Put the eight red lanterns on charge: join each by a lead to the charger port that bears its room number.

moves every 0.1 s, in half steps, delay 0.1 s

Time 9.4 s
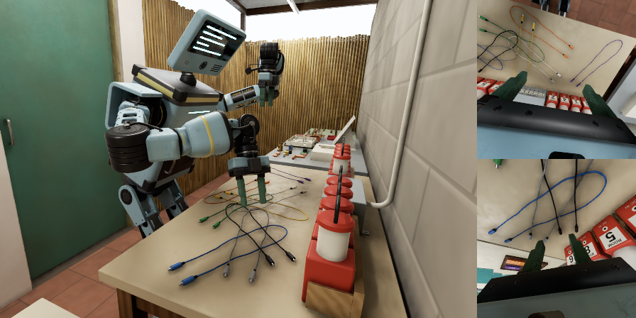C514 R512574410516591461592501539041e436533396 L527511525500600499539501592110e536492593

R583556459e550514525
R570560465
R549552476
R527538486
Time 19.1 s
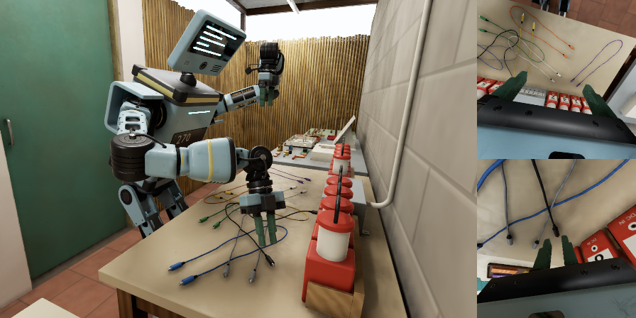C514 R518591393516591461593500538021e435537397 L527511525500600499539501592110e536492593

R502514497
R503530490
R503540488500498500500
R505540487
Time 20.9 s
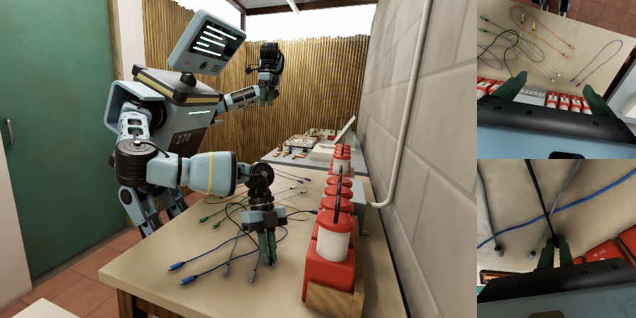C514 R520601390516591461592500538011e436542398 L527511525500600499539501592110e536492593

R515446498500486500500
R526442499500472500500
R535462500503454499500e497476493
R539490500502438501500e496484495
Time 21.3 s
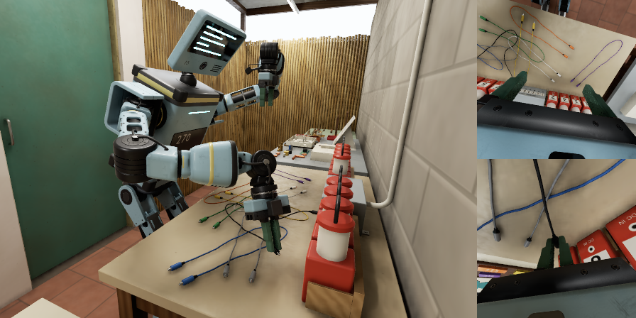C514 R523591389520590462588500548011e436538397 L527511525500600499539501592110e536492593

R540504499500432500500e495494497
R538506502501434498500e498498499
R531504502501444498500
R523502500500458500500
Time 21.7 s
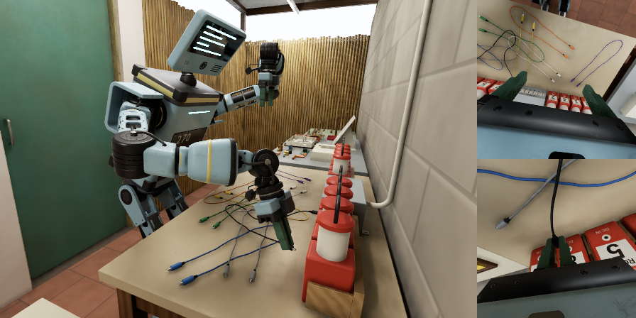C514 R531591390535591476557500582011e436536397 L527511525500600499539501592110e536492593

R512502500500478500500
R504500500
hold
hold
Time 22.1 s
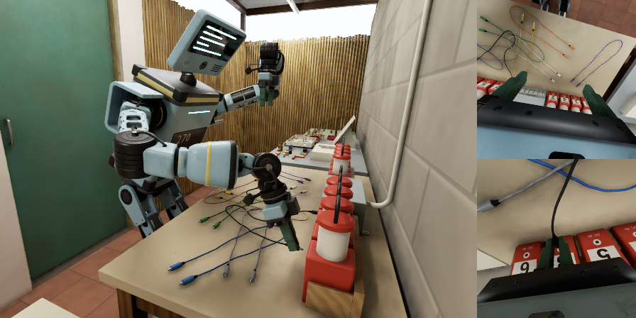C514 R535591390539591484540500592011e437536397 L527511525500600499539501592110e536492593

R508506498
R516510496
R521508492
R522502490
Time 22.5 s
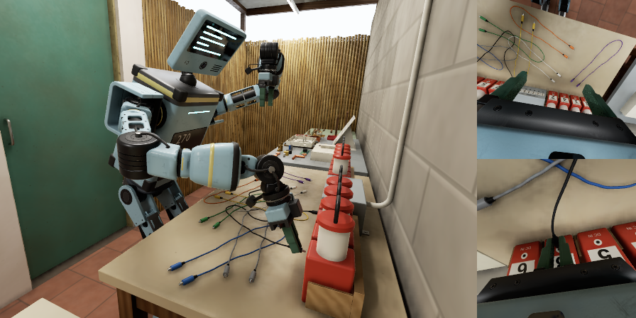C514 R537592389539591484540500592011e438537398 L527511525500600499539501592110e536492593

R522500490
R522498490498500499500
R523496488
R523496488
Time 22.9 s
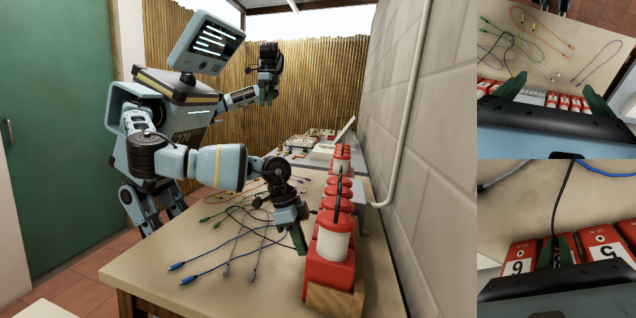C514 R540593388538591484540500592011e443537400 L527511525500600499539501592110e536492593

R522496490
hold
R517496491
hold
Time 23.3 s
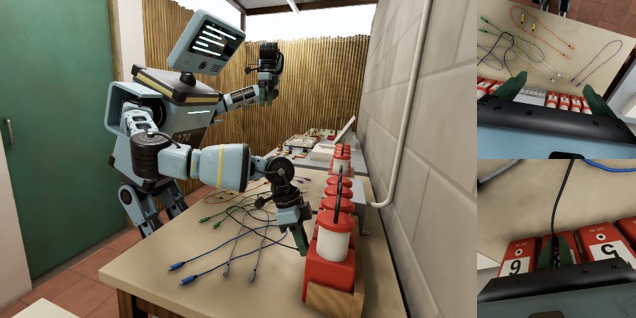C514 R541593387537592484540500592011e445537401 L527511525500600499539501592110e536492593

hold
R514496492
R507498497
R499498502
R496498502
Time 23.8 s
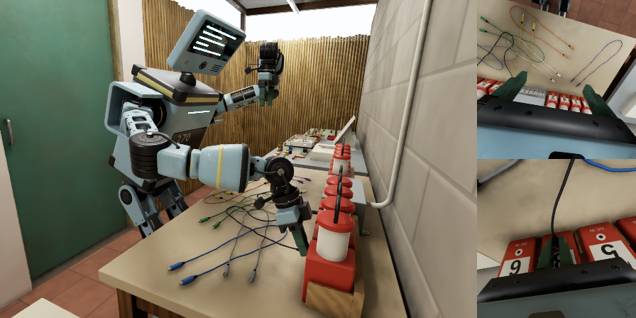C514 R541593387538591483540500592011e444537401 L527511525500600499539501592110e536492593

hold
hold
R499498502500500500510
hold
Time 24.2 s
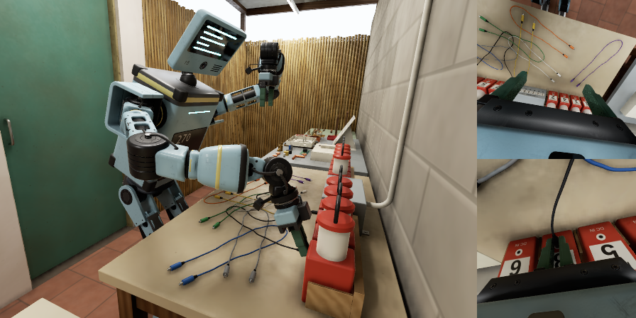C514 R541593387539590483540500592011e443537400 L527511525500600499539501592110e536492593

hold
hold
R497500501
R491486504
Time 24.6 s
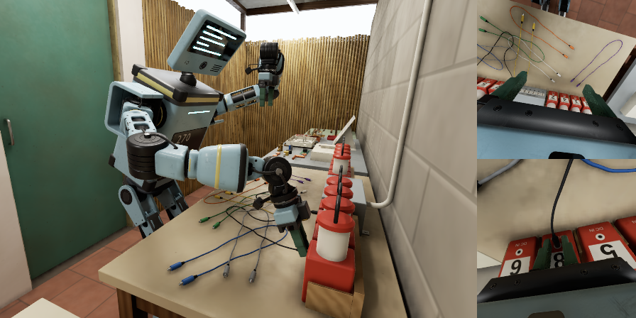C514 R541592387539590483540500592021e443537400 L527511525500600499539501592110e536492593

R483470506502498501500
R473454514502490501500
R465448523500478500500
R465464531500458500500e454478479
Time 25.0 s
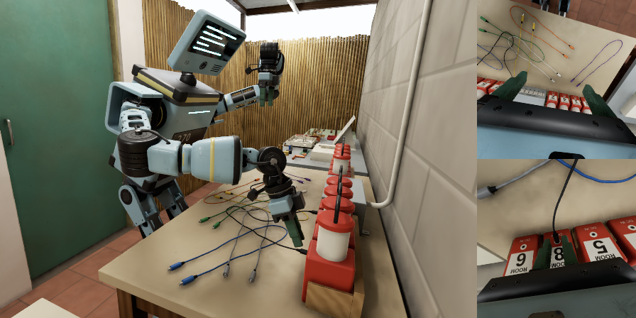C514 R536585390540591485535500594021e439535398 L527511525500600499539501592110e536492594

R469488533502440501500
R472500535502432501500
R472500535500430500500
R470500535500430500500
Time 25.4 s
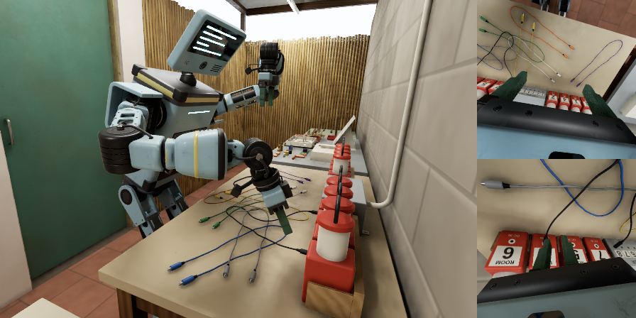C514 R530582397542591503492500600021e430532394 L527511525500600499539501592110e536492594

R470500535502432501500
R470500535502432501500
R468502534502430501500
R466500533500430500500e500498500
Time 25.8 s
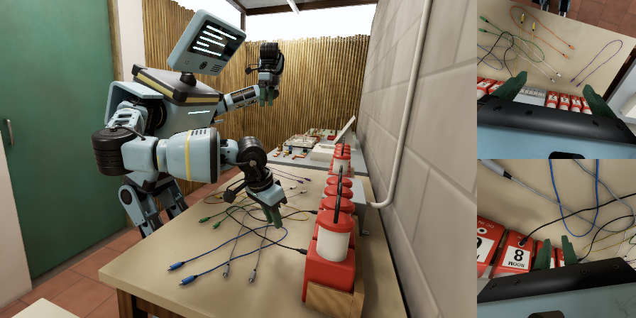C514 R523582404535591523444500583021e427533394 L527511525500600499539501592110e536492593

R466500533501432498500e507494500
R467500532500432500500
R465502531500432500500
R465500531502430501500
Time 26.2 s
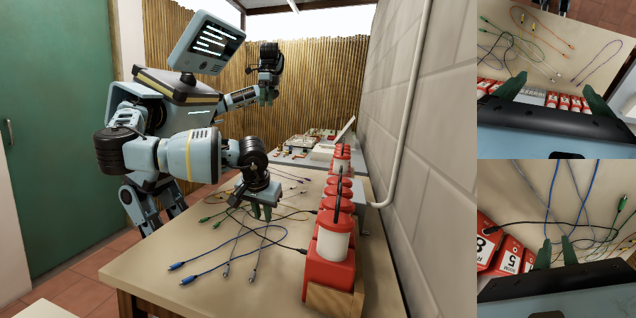C514 R517582410522591536414500551021e428533394 L527511525500600499539501592110e536492593

R464500530502430501500
R465498531500432500500
R465500528500432500500
R463500527500430500500e520496505
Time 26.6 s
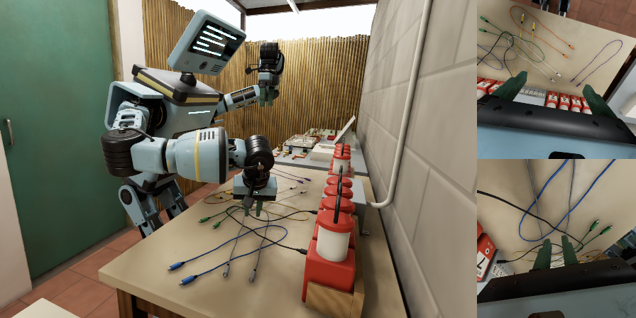C514 R508582418499591542400500496021e431534395 L527511525500600499539501592110e536492593

R464500525500430500500e520494505
R465500523500432500500e518498506
R465500523502432501500e519500507
R465500523501432503500e519500507
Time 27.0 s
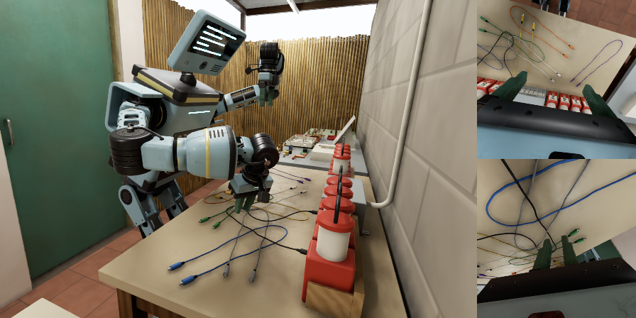C514 R500582423478591536415500447021e435534396 L527511525500600499539501592110e536492593

R467500524500432500500e518498506
R468500523500432500500e514488504
R467500520500432500500e513470501
R467500520500432500500e516462500
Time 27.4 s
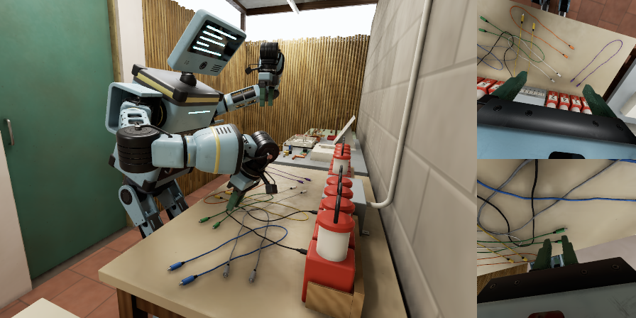C514 R494582427465591523446500416021e439533397 L527511525500600499539501592110e536492593

R469500521502432501500e513464501
R470500519502432501500e512476503
R473498519500432500500e512476503
R472500520500432500500e512476503
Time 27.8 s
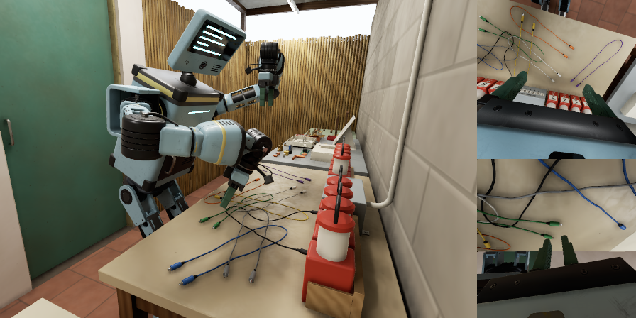C514 R487583432458591500501500400021e441526397 L527511525500600499539501592110e536492593

R473498521500432500500e513472505
R474498520502432501500e511470504
R475504522502434501500e510480503
R469524528502446501500
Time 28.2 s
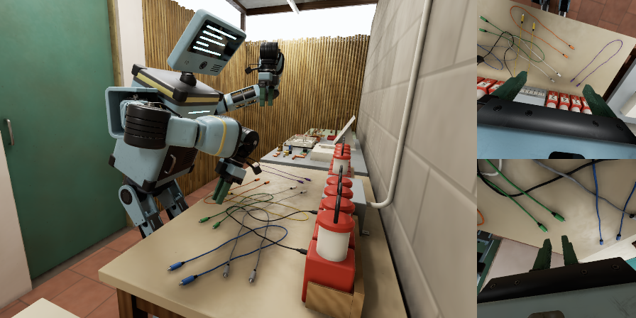C514 R481583437464591479550500414021e444520398 L527511525500600499539501592110e536492593

R465536531500460500500
R467542527500478500500
R479534520500492500500
R489520510
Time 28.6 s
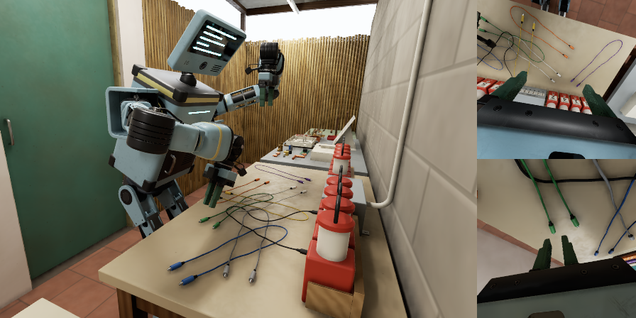C514 R474590443470591470570500429021e446522399 L527511525500600499539501592110e536492593

R498508503
hold
R500500500
R500502500
R497516498
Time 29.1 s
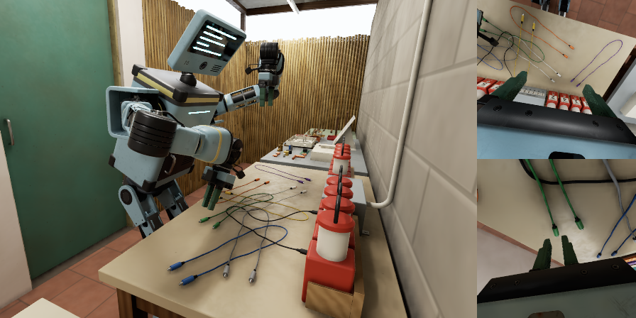C514 R474592443470591470570500429021e446524399 L527511525500600499539501592110e536492593

R496530495
R494538494
R492540493
R492536493
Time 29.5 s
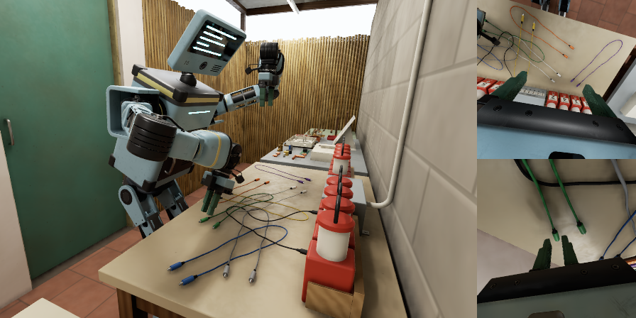C514 R473596443470591470570500429021e446527399 L527511525500600499539501592110e536492593

R494526494
R497514498
hold
hold
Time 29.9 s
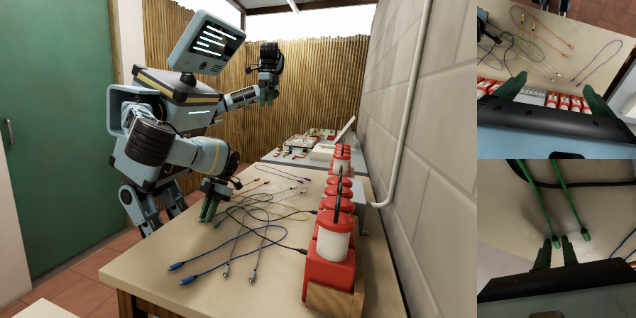C514 R472602442470591470570500429021e445529399 L527511525500600499539501592110e536492593

hold
R498504499
R498500499502500501479
hold
R498500499
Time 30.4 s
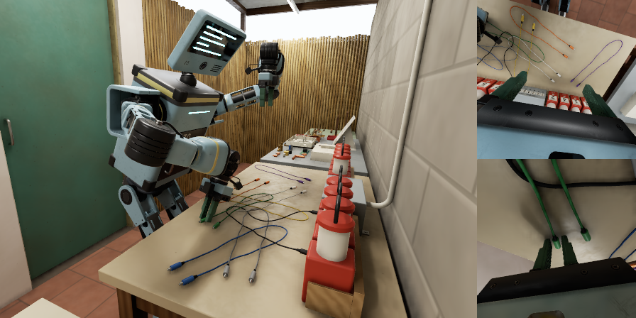C514 R472602442470591470570500429013e445529399 L527511525500600499539501592110e536492593

hold
R498498499
R503484499
R509466501
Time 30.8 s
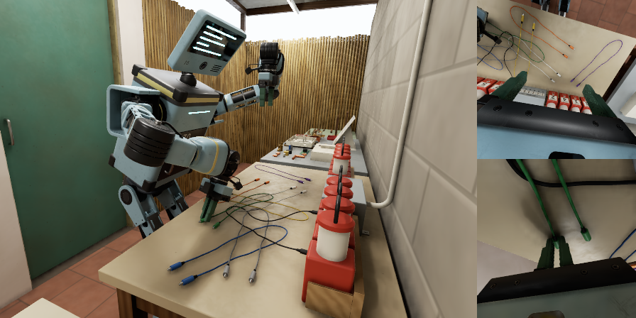C514 R472602442470591470570500429011e444529399 L527511525500600499539501592110e536492593

R515442502500502500500e507464500
R519426504500508500500
R528432508500526500500
R536452510499548502500
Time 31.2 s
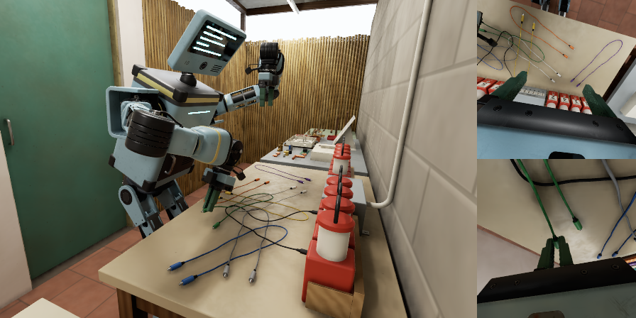C514 R474593442470591471569500428011e445523399 L527511525500600499539501592110e536492593

R538476511499560502500
R538492511498564499500
R538500511498566499500e510502506
R537502513500566500500e509500505
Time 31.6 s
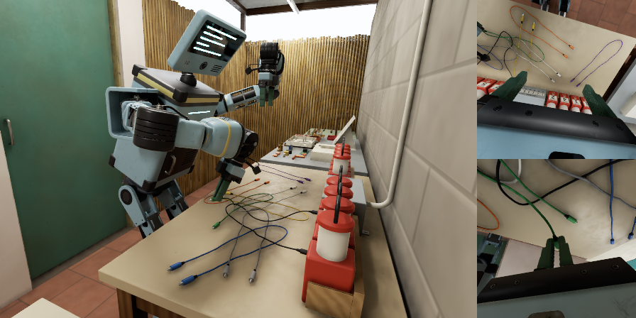C514 R482584444460590485534500406011e448521400 L527511525500600499539501592110e536492593

R538502514500568500500
R539502512498566499500
R540500510498566499500
R541500513501566498500
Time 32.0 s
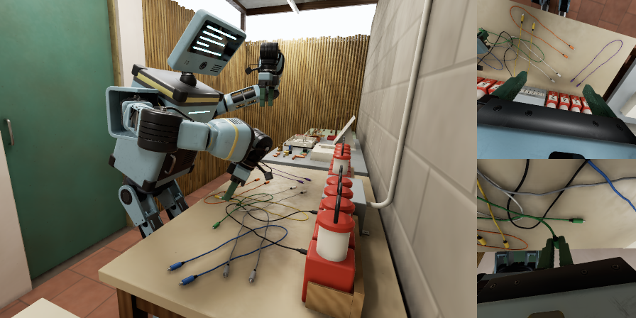C514 R490584447458590506485500401011e450522402 L527511525500600499539501592110e536492593

R542500511501566498500e497500498
R543500510498566499500e497496498
R545500511498568499500e495500497
R544502512500566500500e493504496
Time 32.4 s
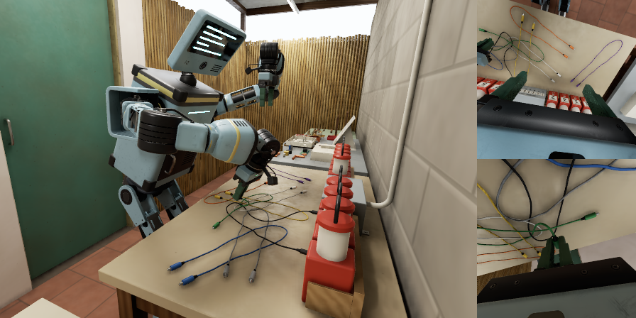C514 R499584449466591525440500420011e450523401 L527511525500600499539501592110e536492593

R543500510500566500500e491504495
R544500508498566499500e493502496
R547500507498566499500e493500496
R547500507500566500500e493498496
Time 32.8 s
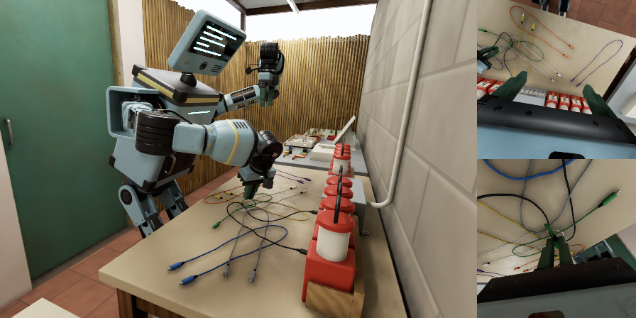C514 R509584452482591538409499459011e449524401 L527511525500600499539501592110e536492593

R545500506501566498500e493498496
R546500504499566497500e495496497
R546500504498568499500e498496499
R546500504500568500500e500494500
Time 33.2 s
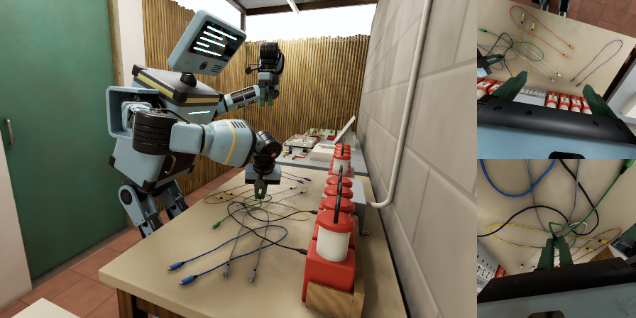C514 R519584453503591542400500506011e447523400 L527511525500600499539501592110e536492593

R545500503500566500500e503490502
R544500501500566500500
R546500502498568499500
R544502501498568499500
